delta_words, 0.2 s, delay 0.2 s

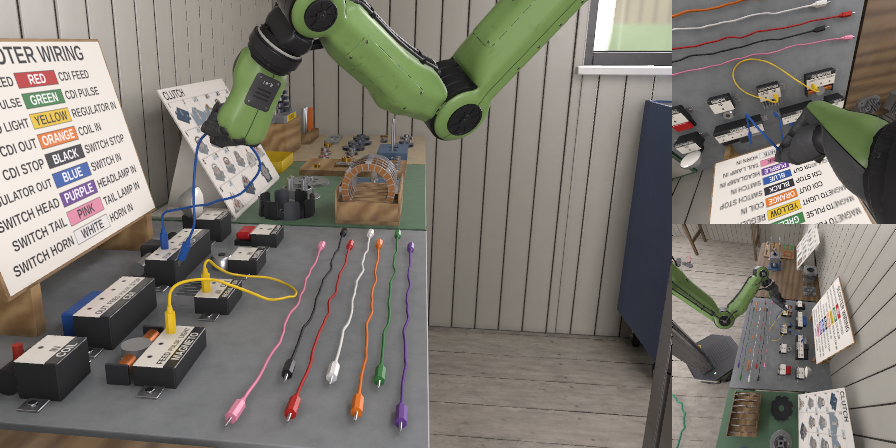R -157 112 830, -66 32 68, -9 87 -49, 0, tips 16 41 126, 17 51 126, 6 45 63, -10 43 56. Base. Camera 358, 0 28 96, 100 0 0

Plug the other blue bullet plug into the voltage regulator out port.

R right 27 up 13 away 27 tipaway 13 ccw 12 tipright 1t501522492i503481492m500500500r500500500 B500500500
